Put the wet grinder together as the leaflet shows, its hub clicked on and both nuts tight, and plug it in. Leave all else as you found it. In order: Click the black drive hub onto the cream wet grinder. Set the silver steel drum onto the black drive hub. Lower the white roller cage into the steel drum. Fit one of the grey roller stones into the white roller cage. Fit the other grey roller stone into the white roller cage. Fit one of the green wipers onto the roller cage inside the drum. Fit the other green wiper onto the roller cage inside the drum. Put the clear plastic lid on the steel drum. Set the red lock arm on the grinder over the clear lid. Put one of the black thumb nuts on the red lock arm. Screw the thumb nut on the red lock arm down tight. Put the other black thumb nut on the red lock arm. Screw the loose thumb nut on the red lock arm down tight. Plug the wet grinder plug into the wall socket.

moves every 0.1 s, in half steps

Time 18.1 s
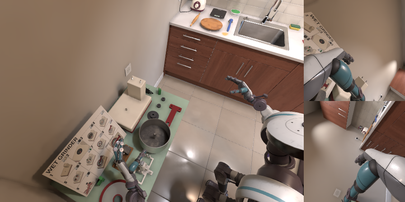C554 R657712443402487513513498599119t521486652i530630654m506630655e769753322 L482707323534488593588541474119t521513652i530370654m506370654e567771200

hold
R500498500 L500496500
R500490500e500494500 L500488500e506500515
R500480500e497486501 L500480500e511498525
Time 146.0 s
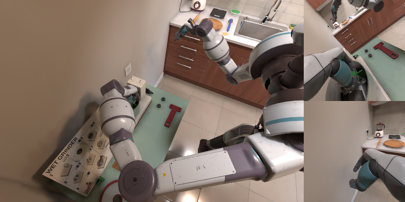C554 R555667522437577512518500598017t521532653i523584655m508555593e666701457 L476705396500600500449500414005t522460653i524425654m509444579e495638270

L500508500
L500508500
L502508501
L500506500
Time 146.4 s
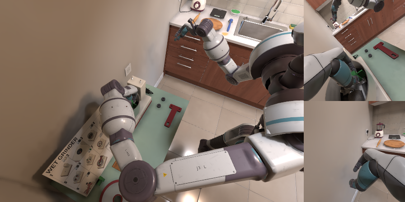C554 R555667521437577512518500598017t521532653i523584655m508555593e666701457 L476705396500600500449500414005t522460653i524425654m509444579e495638270

L498504499
L497504497
L496502499
L496502499
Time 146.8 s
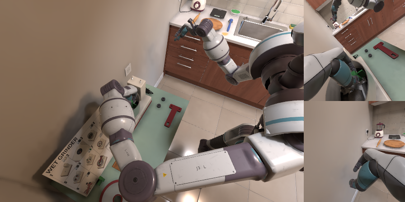C554 R555668522437577512518500598017t521532653i523584655m508555593e666701457 L476705395500600500449500414005t522460653i524425654m509444579e495638270

hold
L497500501
L497500501
L497504501
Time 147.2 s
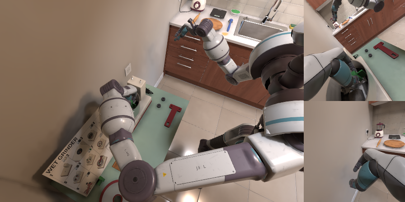C554 R555667522437577512518500598017t521532653i523584655m508555593e666701457 L476705396500600500449500414005t522460653i524425654m509444579e495638270

hold
L500506500
hold
L500508500
L502508501
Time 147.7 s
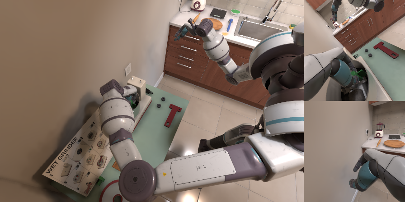C554 R555667521437577512518500598017t521532653i523584655m508555593e666701457 L475705396500600500449500414005t522460653i524425654m509444579e495638270

L500504500
L497504501
L497506501
hold
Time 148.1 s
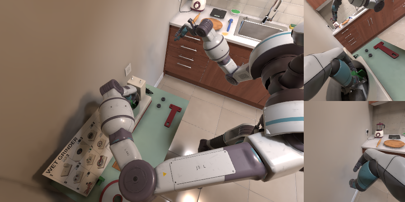C554 R555668521437577512518500598017t521532653i523584655m508555593e666701457 L475705396500600500449500414005t522460653i524425654m509444579e495639271

L500508500
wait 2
L499506502
L501506504
L499504504
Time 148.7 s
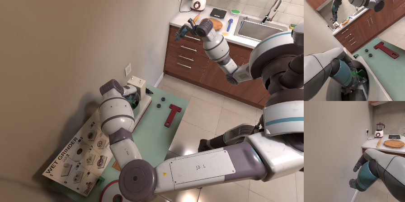C554 R555668521437577512518500598017t521532653i523584655m508555593e666701457 L475705396500600500449500414005t522460653i524425654m509444579e495639271

L501502503
hold
L501502503
L501500503
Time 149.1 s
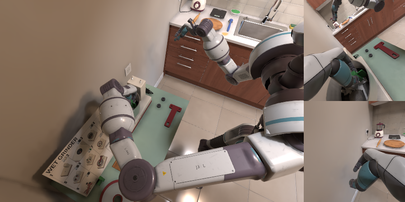C554 R555667521437577512518500598017t521532653i523584655m508555593e666701457 L475705397500600500449500414005t522460653i524425654m509444579e495639271

L503502503
L499506502
L498506499
hold
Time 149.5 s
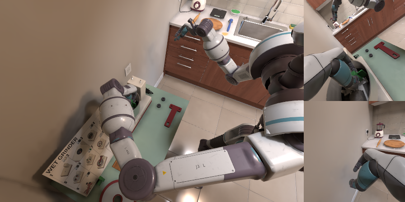C554 R555667522437577512518500598017t521532653i523584655m508555593e666701457 L476705397500600500449500414005t522460653i524425654m509444579e495639272

L501508498
L503506499t502483495
L503504499
L503504499
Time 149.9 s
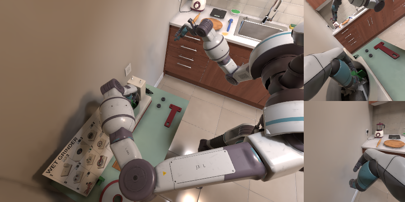C554 R555667521437577512518500598017t521532653i523584655m508555593e666701457 L476705397500600500449500414005t522460653i524425654m509444579e495639271

L502502501
L502502501
L502502501
L504500499
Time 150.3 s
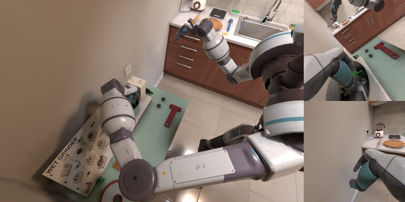C554 R555667522437577512518500598017t521532653i523584655m508555593e666701457 L476705397500600500449500414005t522460653i524425654m509444579e495639271

hold
L501504498
hold
L500506500
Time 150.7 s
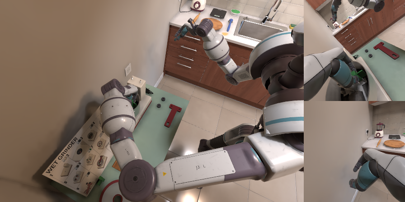C554 R555667522437577512518500598017t521532653i523584655m508555593e666701457 L477705397500600500449500414005t522460653i524425654m509444579e495639271

L500508500
hold
hold
L501506498
L501504496
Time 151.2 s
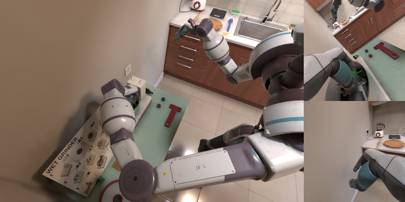C554 R555668522437577512518500598017t521532653i523584655m508555593e666701457 L477705397500600500449500414004t522460653i524425654m509444579e495639271

hold
L501502498
L501502498
L499502496
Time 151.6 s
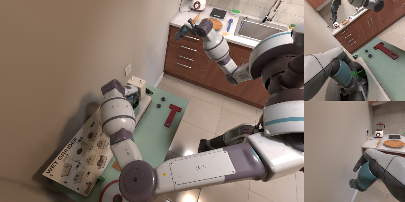C554 R555668522437577512518500598017t521532653i523584655m508555593e666701457 L477705396500600500449500414005t522460653i524425654m509444579e495639270

L499500496
hold
L500504500
L500506500
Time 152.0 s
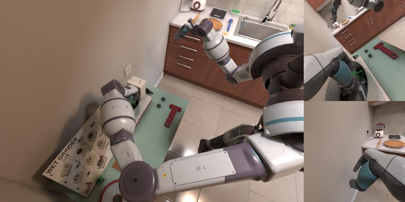C554 R555667521437577512518500598017t521532653i523584655m508555593e666701457 L477705396500600500449500414005t522460653i524425654m509444579e496639270

L500508500
hold
L499508502
L498506499
L499504496
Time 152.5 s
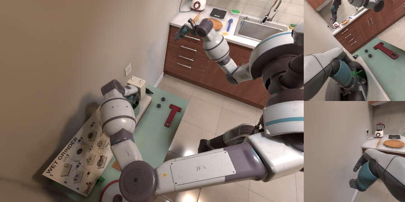C554 R555667521437577512518500598017t521532653i523584655m508555593e666701457 L477705396500600500449500414004t522460653i524425654m509444579e496639270

L499504497
L497502497
hold
hold
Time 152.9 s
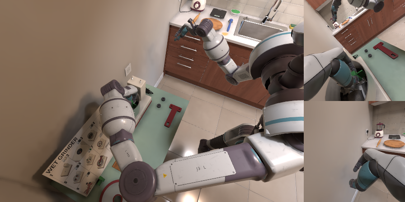C554 R555668522437577512518500598017t521532653i523584655m508555593e666701457 L476705395500600500449500414005t522460653i524425654m509444579e496639270

L496500499
hold
L497504501
hold
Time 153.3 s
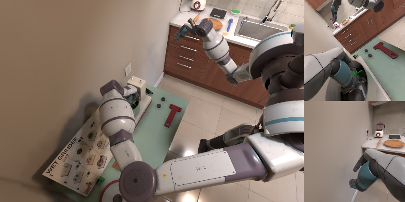C554 R555667522437577512518500598017t521532653i523584655m508555593e666701457 L476705395500600500449500414005t522460653i524425654m509444579e496639270

L500506500
hold
L501508498
hold
L498504499
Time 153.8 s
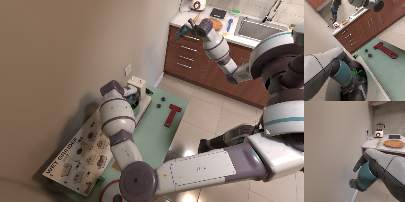C554 R555667521437577512518500598017t521532653i523584655m508555593e666701457 L476705395500600500449500414005t522460653i524425654m509444579e496639270

L496504501
hold
L496502499
L497502501
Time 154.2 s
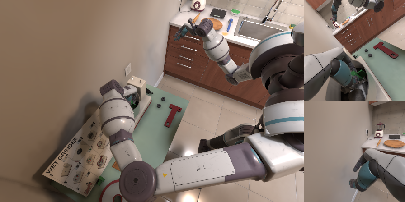C554 R555668522437577512518500598017t521532653i523584655m508555593e666701457 L476705395500600500449500414005t522460653i524425654m509444579e496639270

L497502501
L496500501t504483495
L497500501
L499504502
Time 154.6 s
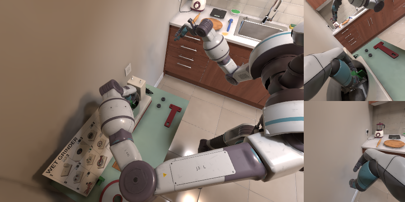C554 R555667522437577512518500598017t521532653i523584655m508555593e666701457 L475705395500600500449500414005t522460653i524425654m509444579e496639270

L499506502
L500506500
L502508501
L503508499
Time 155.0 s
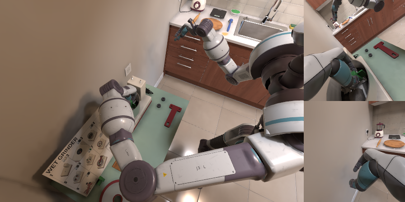C554 R555667521437577512518500598017t521532653i523584655m508555593e666701457 L475705396500600500449500414005t522460653i524425654m509444579e496640271

L502506501
L499504502
L499504504
L499502504
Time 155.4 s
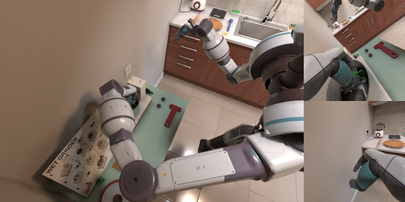C554 R555668521437577512518500598017t521532653i523584655m508555593e666701457 L475705396500600500449500414005t522460653i524425654m509444579e496640271

L499502504
L501502503
L501500503
L502500505
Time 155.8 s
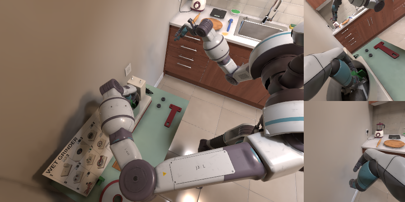C554 R555667522437577512518500598017t521532653i523584655m508555593e666701457 L475705396500600500449500414005t522460653i524425654m509444579e495640271

L501502503
L500506500
L499506497
L499508497
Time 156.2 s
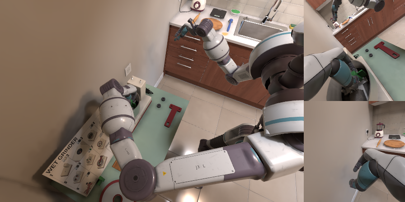C554 R555667522437577512518500598017t521532653i523584655m508555593e666701457 L475705397500600500449500414005t522460653i524425654m509444579e495640272

L501508498
L500506500
L502504501
hold
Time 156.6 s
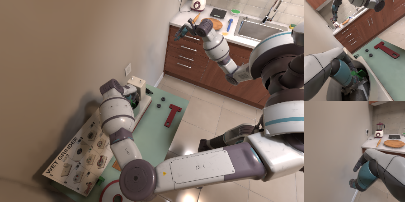C554 R555668522437577512518500598017t521532653i523584655m508555593e666701457 L475705397500600500449500414005t522460653i524425654m509444579e496640272

L501502503
hold
L502502501
L504500499
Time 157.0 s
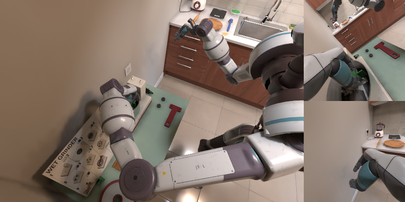C554 R555667522437577512518500598017t521532653i523584655m508555593e666701457 L475705397500600500449500414005t522460653i524425654m509444579e495640272

L504500501
L501502503
hold
hold
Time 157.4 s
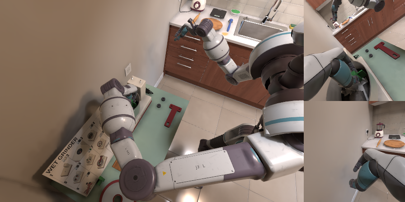C554 R555667522437577512518500598017t521532653i523584655m508555593e666701457 L476705397500600500449500414005t522460653i524425654m509444579e495640272

L501498498
L501494498
L504492495
L507494492
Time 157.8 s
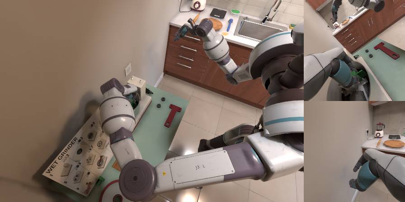C554 R555667522437577512518500598017t521532653i523584655m508555593e666701457 L476704397500600500449500414005t522460653i524425654m509444579e495639271

L505496491
L504498495
hold
hold
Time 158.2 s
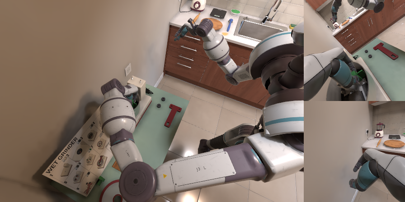C554 R555667522437577512518500598017t521532653i523584655m508555593e666701457 L477703396500600500449500414005t522460653i524425654m509444579e496639270

hold
L500502500
L498504499500496500500
L498508499
L501510498
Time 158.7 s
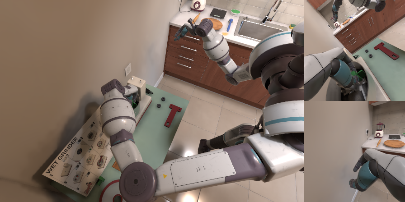C554 R555667522437577512518500598017t521532653i523584655m508555593e666701457 L477704396500600500451500413005t522460653i524425654m509444579e496640269

L500512500
L500512500
L500512500
L500512500
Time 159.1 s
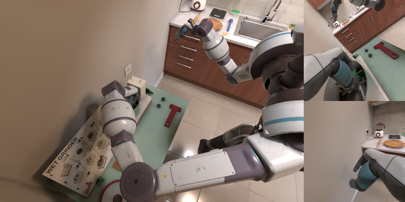C554 R555667522437577512518500598017t521532653i523584655m508555593e666701457 L477706396500600500451500413005t522460653i524425654m509444579e496641269

L500512500500498500500
L500512500
L500512500
L500512500
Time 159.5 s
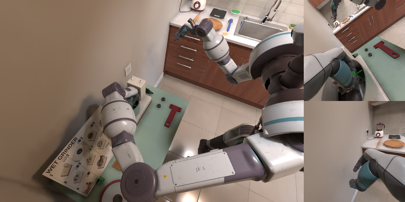C554 R555667522437577512518500598017t521532653i523584655m508555593e666701457 L477709396500600500452500412005t522460653i524425654m509444579e497642270

L500512500
L500512500
L500512500
L500510500
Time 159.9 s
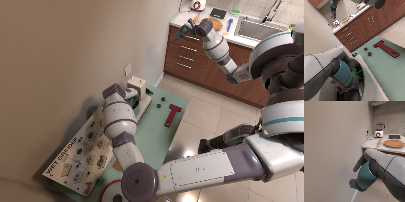C554 R555667522437577512518500598017t521532653i523584655m508555593e666701457 L477711395500600500452500413005t522460653i524425654m509444579e497644270

L500508500
L500508500e499496502
L500508500
L500506500
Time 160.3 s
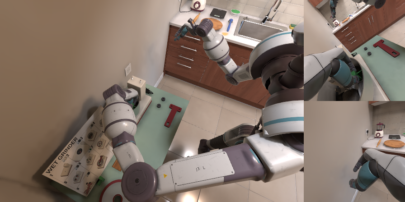C554 R555667522437576512518500598017t521532653i523584655m508555593e666701457 L477713395500600500452500412005t523460653i524425654m509444579e497643270

L500510500
L497498501t501482494
hold
R497498501
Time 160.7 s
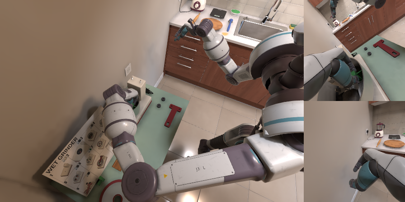C554 R555668521437577512518500598017t521532653i523584655m508555593e666701457 L477713396500600500452500412004t522460653i524425654m509444579e497644270

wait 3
R500500500 Lt502490497i502509497
Lt500498500i500502500
Lt500501500i500499500
L500502500
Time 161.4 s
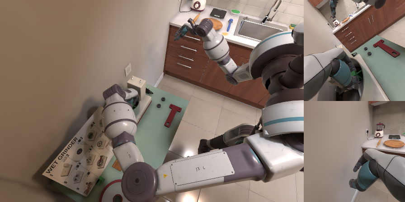C554 R555667521437577512518500598017t521532653i523584655m508555593e666701458 L477713396500600500452500412007t521461653i524424655m509444579e497643270

Lt500501500i500499500
hold
Lt500504500i499496500
Lt500506500i499493500m500500502
Lm500501509
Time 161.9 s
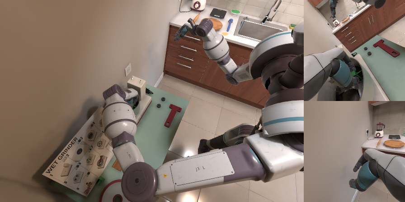C554 R555667522437577512518500598017t521532653i523584655m508555593e666701458 L477713396500600500452500412012t521465653i523420655m509444579e497644270

Lt500503500i500497500m500501506
Lm500500506
Lm500500503
hold
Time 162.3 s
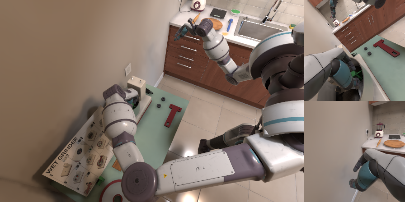C554 R555667522437577512518500598017t521532653i523584655m508555593e666701458 L477713396500600500452500412016t521468653i523416655m509445587e497644270

Lm500500503
Lm500500503
hold
Lm500500503
L500492500
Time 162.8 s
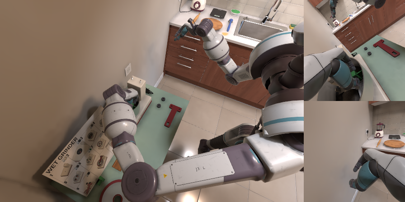C554 R555667522437577512518500598017t521532653i523584655m508555593e666701458 L477713396500600500452500412016t521468653i523416655m509446591e497644270

L500474500m500500502
L500460500
L500458500
L500466500
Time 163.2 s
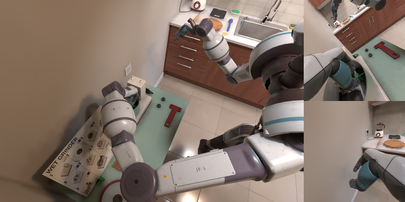C554 R555667522437577512518500598017t521532653i523584655m508555593e666701458 L477706396500600500452500412016t521468653i523416655m509446592e496641269

L500476500
L500486500
hold
hold
